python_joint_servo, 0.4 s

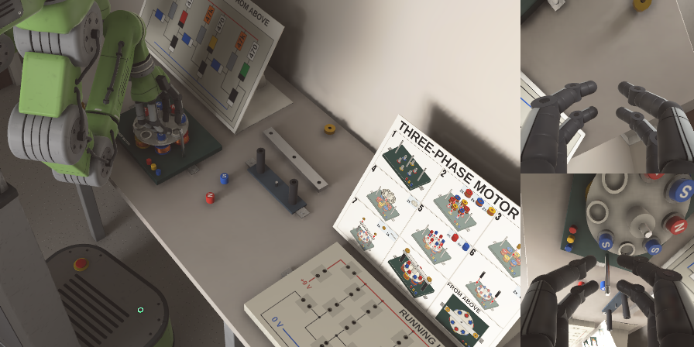R joints -28 -45 60 97 95 156 123, 323 -148 891, 6 -29 -96, 98 19 0, 23, tips 18 -20 147, 18 20 147, -18 20 146, -18 -20 146. L joints -1 -27 64 76 121 147 71, 429 193 890, 0 0 -100, -65 76 0, 24, tips 18 20 147, 18 -20 146, -18 -20 146, -18 20 146. Torso joints 737. Base. Camera -427 -1011 2005, 52 40 -75, 62 -79 0
right.servo_j([-0.492, -0.783, 1.050, 1.687, 1.652, 2.723, 2.138])
right.gripper.move(0.023)
right.move_thumb(0.018, -0.020, 0.147)
right.move_index(0.018, 0.020, 0.147)
right.move_middle(-0.018, 0.020, 0.146)
right.move_ring(-0.018, -0.020, 0.146)
left.servo_j([-0.011, -0.476, 1.115, 1.320, 2.106, 2.571, 1.248])
left.gripper.move(0.024)
left.move_thumb(0.018, 0.020, 0.147)
left.move_index(0.018, -0.020, 0.146)
left.move_middle(-0.018, -0.020, 0.146)
left.move_ring(-0.018, 0.020, 0.146)
torso.move(0.737)
base.move(0.000, 0.000, 0.000)

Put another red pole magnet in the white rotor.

right.servo_j([-0.283, -0.930, 1.167, 1.807, 1.885, 2.463, 1.689])
right.gripper.move(0.024)
right.move_ring(-0.018, -0.019, 0.146)
left.servo_j([-0.006, -0.476, 1.123, 1.315, 2.098, 2.574, 1.238])
left.move_thumb(0.018, 0.021, 0.146)
left.move_ring(-0.018, 0.019, 0.146)
torso.move(0.735)
